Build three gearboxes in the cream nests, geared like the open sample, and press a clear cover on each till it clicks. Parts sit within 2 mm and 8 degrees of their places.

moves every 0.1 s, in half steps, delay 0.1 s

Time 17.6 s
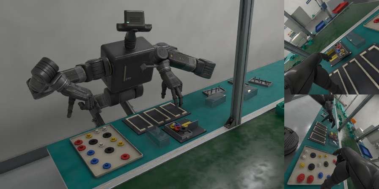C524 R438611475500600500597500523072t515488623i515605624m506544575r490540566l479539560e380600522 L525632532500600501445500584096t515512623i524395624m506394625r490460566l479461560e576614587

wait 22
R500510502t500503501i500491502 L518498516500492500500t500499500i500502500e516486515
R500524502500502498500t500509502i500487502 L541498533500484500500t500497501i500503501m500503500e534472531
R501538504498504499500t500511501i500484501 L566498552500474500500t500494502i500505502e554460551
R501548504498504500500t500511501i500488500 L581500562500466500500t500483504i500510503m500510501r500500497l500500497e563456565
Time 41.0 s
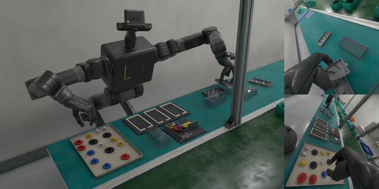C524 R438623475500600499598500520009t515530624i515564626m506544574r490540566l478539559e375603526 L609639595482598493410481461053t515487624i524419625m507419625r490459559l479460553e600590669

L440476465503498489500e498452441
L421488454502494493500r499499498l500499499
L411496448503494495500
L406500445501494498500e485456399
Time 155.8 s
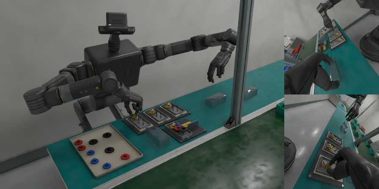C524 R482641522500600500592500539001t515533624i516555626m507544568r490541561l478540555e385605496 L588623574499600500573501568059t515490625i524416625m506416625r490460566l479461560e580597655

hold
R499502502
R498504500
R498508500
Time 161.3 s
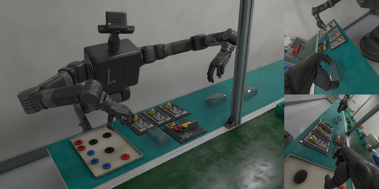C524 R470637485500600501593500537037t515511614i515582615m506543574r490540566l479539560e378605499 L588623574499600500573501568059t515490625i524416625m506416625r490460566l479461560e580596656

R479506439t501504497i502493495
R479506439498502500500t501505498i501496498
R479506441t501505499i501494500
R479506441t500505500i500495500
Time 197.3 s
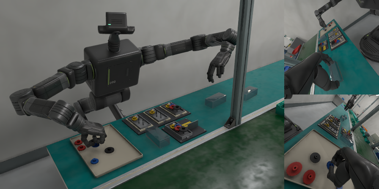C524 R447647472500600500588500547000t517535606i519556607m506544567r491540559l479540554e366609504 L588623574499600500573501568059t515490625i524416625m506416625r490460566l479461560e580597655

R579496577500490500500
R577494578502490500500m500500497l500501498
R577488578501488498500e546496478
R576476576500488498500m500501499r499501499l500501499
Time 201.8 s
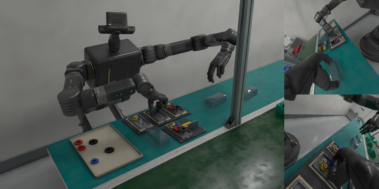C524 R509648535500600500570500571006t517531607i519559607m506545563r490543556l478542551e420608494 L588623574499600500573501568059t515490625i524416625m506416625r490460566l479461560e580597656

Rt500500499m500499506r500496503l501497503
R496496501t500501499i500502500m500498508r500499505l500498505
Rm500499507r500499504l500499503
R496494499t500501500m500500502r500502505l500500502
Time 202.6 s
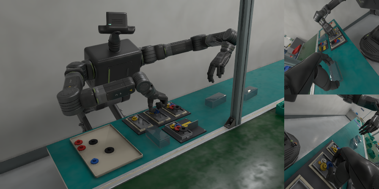C524 R508646534500600500570500571007t517531606i518563608m506543573r490540565l479539557e420607494 L588623574499600500573501568059t515490625i524416625m506416625r490460566l479461560e580597656

R446470472500510500500e439482494
R424480459500514500500l500500502
R409490450500518500500
R403498448500518500500
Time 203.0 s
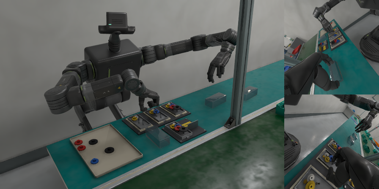C524 R497641527500600500576500565007t517531606i518563608m506544574r490540566l479539559e408604493 L588623574499600500573501568059t515490625i524416625m506416625r490460566l479461560e580597656

R403498448500518500500e391502519
R403498448500518500500e393500526
R403498448500518502500e399502533
R403500448500518502500e404504538
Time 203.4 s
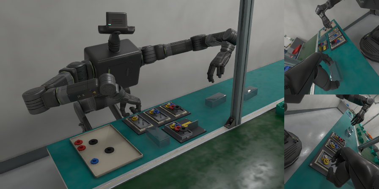C524 R476641516501600500584500554007t517531606i518563608m506544574r490540566l479539559e384605497 L588623574499600500573501568059t515490625i524416625m506416625r490460566l479461560e580597656

R405498447500518500500e408502545
R403500448500518500500e413502550
R405496447498518500500
R402500446500518502500
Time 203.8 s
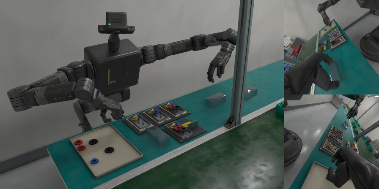C524 R457641504501600500591500542007t517531606i518563608m506544574r490540566l479539559e363605506 L588623574499600500573501568059t515490625i524416625m506416625r490460566l479461560e580597656

R405498447500518502500
R403498448500518502500
R407500449498518500500
R414506453500514500500
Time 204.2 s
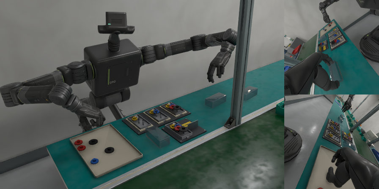C524 R437641493500600500595500530007t517531606i518563608m506544574r490540566l479539559e349605517 L588623574499600500573501568059t515490625i524416625m506416625r490460566l479461560e580597655

R429514464500508500500
R451516475
R469514483
R485508491
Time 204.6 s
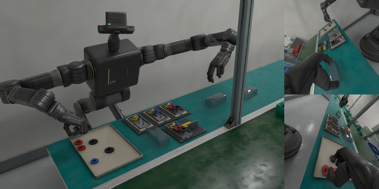C524 R424644485500600500597500525007t517531606i518563608m506544574r490540566l479539559e343605525 L588623574499600500573501568059t515490625i524416625m506416625r490460566l479461560e580597655

R496504499
hold
hold
hold
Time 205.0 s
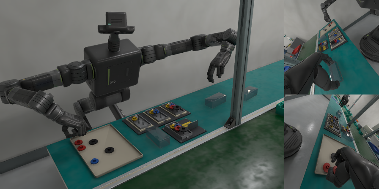C524 R423646484500600500597500525007t517531606i518563608m506544574r490540566l479539559e342605525 L588623574499600500573501568059t515490625i524416625m506416625r490460566l479461560e580597655

hold
hold
R500498502
hold
R500498502
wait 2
R498504500500508500500
R498512500500518500500
R498522500500524500500
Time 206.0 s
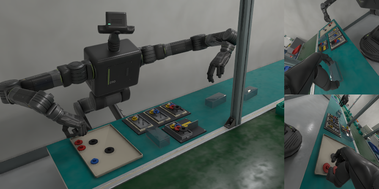C524 R423646484500600500597500523007t517531606i518563608m506544574r490540566l479539559e342605525 L588623574499600500573501568059t515490625i524416625m506416625r490460566l479461560e580597655

R498528500500524500500
R498526500500516500500
R498518500
R500508500
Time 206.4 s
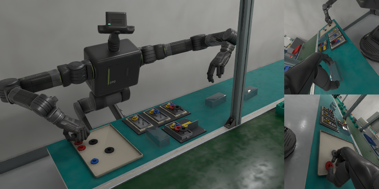C524 R423651484500600500600500508007t517531606i518563608m506544574r490540566l479539559e340605528 L588623574499600500573501568059t515490625i524416625m506416625r490460566l479461560e580597655

hold
Rt500502500i500497500
Rt500505500i500495500
hold
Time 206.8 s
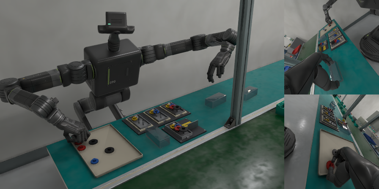C524 R423652484500600500600500507006t517532606i518562608m506544574r490540566l479539559e340605528 L588623574499600500573501568059t515490625i524416625m506416625r490460566l479461560e580597655

Ri500495500
Ri501495500
Rt500498500i500498499
Rt501501498i501497497m500500497r500500497l500500498
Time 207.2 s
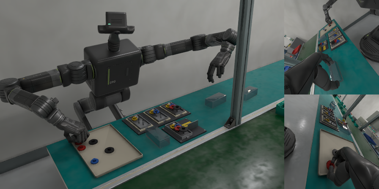C524 R423653484500600500600500507000t517535606i518557608m506544574r490540566l479539559e340605528 L588623574499600500573501568059t515490625i524416625m506416625r490460566l479461560e580597655

Rt501503497l501500497
Rt501505498i501496498m500500497
R499492502m500500497r500500497l501501497
R503484503m500500497r500500497
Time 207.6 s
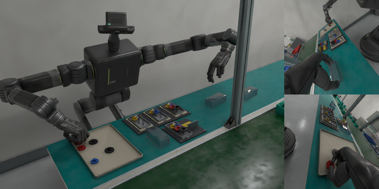C524 R423653484500600500600500507000t518535605i519557607m506544571r490540563l479539557e340605528 L588623574499600500573501568059t515490625i524416625m506416625r490460566l479461560e580597655

R515474509500498500500t500504499m500500497l500500498
R533468517500494500500i501495498m500500497r500500497l500500498
R561476530500490500500m500500497l500500498
R585486543500486500500
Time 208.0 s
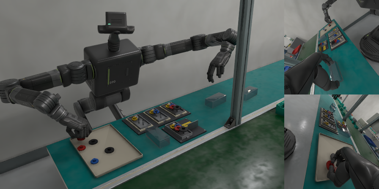C524 R427648486500600500599500510000t518536605i519557608m506544567r490540560l479540554e341605527 L588623574499600500573501568059t515490625i524416625m506416625r490460566l479461560e580597655

R595496551500482500500i500495498m500500497r500501498l500501498
R597498550500482500500e557504439
R597496550500484500500e563498439
R596490548500484498500m500501498r499501499l500501499
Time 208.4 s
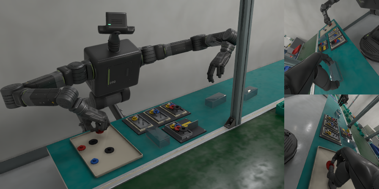C524 R447647497499600500598501522000t518536606i518556608m506544564r491541558l479541552e351607516 L588623574499600500573501568059t515490625i524416625m506416625r490460566l479461560e580597655

R592482549500484498500
R592474549500484500500
R594470547500482500500r500501499
R592472547500482498500e596488454
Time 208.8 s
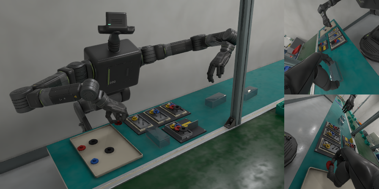C524 R467643507499600500594501534000t518536606i518556608m506545562r490542557l478542551e367606504 L588623574499600500573501568059t515490625i524416625m506416625r490460566l479461560e580597655

R592482549500484498500e598486462
R594490549500484498500e605490468
R594498549500484498500e611496475
R594500549500484500500e609498481
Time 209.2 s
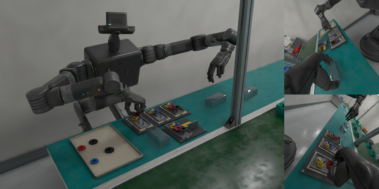C524 R487640517499600500589501545000t518536606i518556608m506545562r490542556l478542551e388604495 L588623574499600500573501568059t515490625i524416625m506416625r490460566l479461560e580597656

R592500547500484498500e609498490
R583500543500488498500e596500497
R560506533500492498500e570502501
R536506520
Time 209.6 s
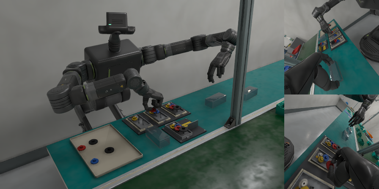C524 R506641527499600500584501554000t518536606i518556608m506545562r490542556l478542551e411603493 L588623574499600500573501568059t515490625i524416625m506416625r490460566l479461560e580597655

R514504507
R500502502
hold
hold
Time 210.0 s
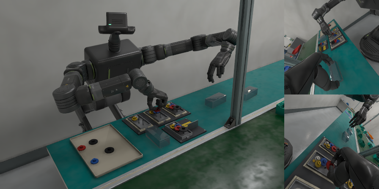C524 R509642529500600499584500555000t518536606i518556608m506545562r490542556l478542551e416603494 L588623574499600500573501568059t515490625i524416625m506416625r490460566l479461560e580597656

hold
hold
hold
R496498501
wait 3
R498500500
R498502500
hold
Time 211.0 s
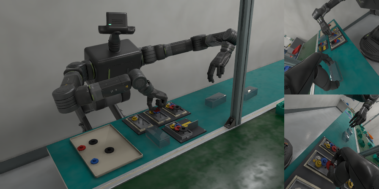C524 R509643529500600500584500555000t518536606i518556608m506545562r490542556l478542551e416604494 L588623574499600500573501568059t515490625i524416625m506416625r490460566l479461560e580597656

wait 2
R496498501
R496500501502500500500
R496504501
R496510499
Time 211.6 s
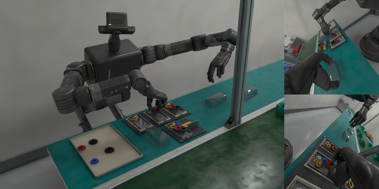C524 R509643529500600500584500555000t518536606i518556608m506545562r490542556l478542551e416604494 L588623574499600500573501568059t515490625i524416625m506416625r490460566l479461560e580597656

R496516499
R496516501t501503499i501496498
R498510500t500501499i500499499
R498502500t500499500i500501500
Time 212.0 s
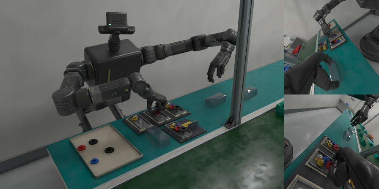C524 R509647529500600501584500555000t518535606i519556608m506545562r490542556l478542551e415606494 L588623574499600500573501568059t515490625i524416625m506416625r490460566l479461560e580597656

Rt500499500
Rt500498500i500502500
Rt500497501i500503500
Rt500496501i499504499
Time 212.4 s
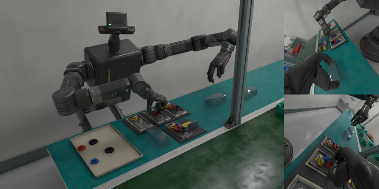C524 R509647529500600500584500555003t518534606i518558608m506545562r490542556l478542551e415606494 L588623574499600500573501568059t515490625i524416625m506416625r490460566l479461560e580597656

Rt500498500i499504500m500499503r500499502l500499501
Rm500499506r500497503l501497503
Ri500501500r500498506l501498505
Rm500500506r500499504
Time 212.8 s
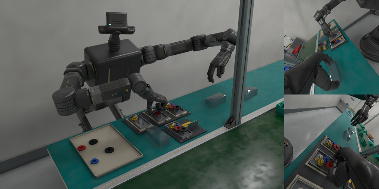C524 R509647529500600500584500555007t518531606i518563608m506544566r490540558l479540553e415606494 L588623574499600500573501568059t515490625i524416625m506416625r490460566l479461560e580597656

R498496500m500500506r500500503l500500502
Rm500500505r500500502l500500503
R496494499m500500502r500500502
R496494499m500500502r500500502l500500503
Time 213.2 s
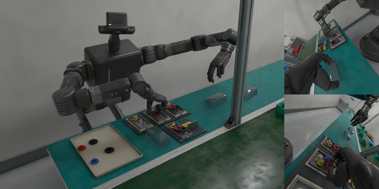C524 R509647529500600500584500555007t518531606i518563608m506544573r490540563l479539557e415606494 L588623574499600500573501568059t515490625i524416625m506416625r490460566l479461560e580597656

R496486499r500500502
R492478494r500500502
R475474473
R453476450
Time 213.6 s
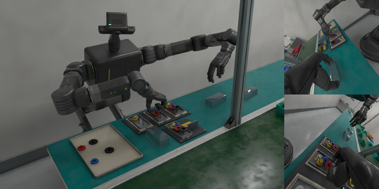C524 R508644527500600500584500555007t518531606i518563608m506544574r490540565l478539559e414605494 L588623574499600500573501568059t515490625i524416625m506416625r490460566l479461560e580597656

R436486431e434500500
R429494421e429502503
R426498417
R424498418
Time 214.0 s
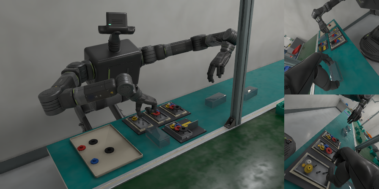C524 R495641512500600500584499554007t518531606i518563608m506544574r490540566l478539559e401605493 L588623574499600500573501568059t515490625i524416625m506416625r490460566l479461560e580597655

R424500418
R424498416500502500500
R426498417e455498511
R426498417
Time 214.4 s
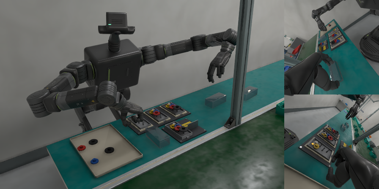C524 R480641494501600501584499554007t518531606i518563608m506544574r490540566l478539559e388608495 L588623574499600500573501568059t515490625i524416625m506416625r490460566l479461560e580597656

R427498419
R427500421
R435506429
R444512440
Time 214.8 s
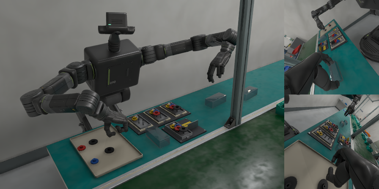C524 R465642477501600501584499554007t518531606i518563608m506544574r490540566l478539559e381608498 L588623574499600500573501568059t515490625i524416625m506416625r490460566l479461560e580597656

R461516458e496500501
R477514473
R489508488
hold
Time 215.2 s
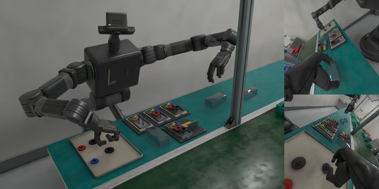C524 R458645469501600501584499554007t518531606i518563608m506544574r490540566l478539559e379608498 L588623574499600500573501568059t515490625i524416625m506416625r490460566l479461560e580597655

R499500502
hold
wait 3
R500508500
R500518498498500500500
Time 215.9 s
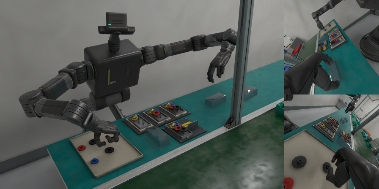C524 R458645469500600501584499554007t518531606i518563608m506544574r490540566l478539559e379609498 L588623574499600500573501568059t515490625i524416625m506416625r490460566l479461560e580597655

R500528498
R500528500
R500524500
R500512500
